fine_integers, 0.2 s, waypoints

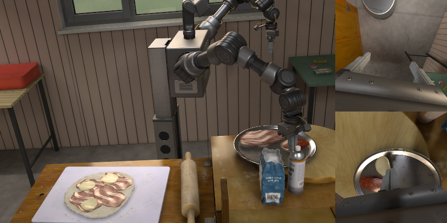R 532 -620 185, 6 5 -100, -73 -68 -8, 2. L 478 296 308, 0 0 -100, 0 100 0, 110. Base. Camera 378 -1934 978, -22 88 -43, 98 20 -9
53173,-62027,18457,-28145,12259,-518,182,47833,29593,30820,4,-31410,2,11000,0,0,0

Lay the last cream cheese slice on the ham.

51330,-62833,23337,-28591,12449,-266,7,47804,29633,30813,3,-31415,9,11000,12,5,-1
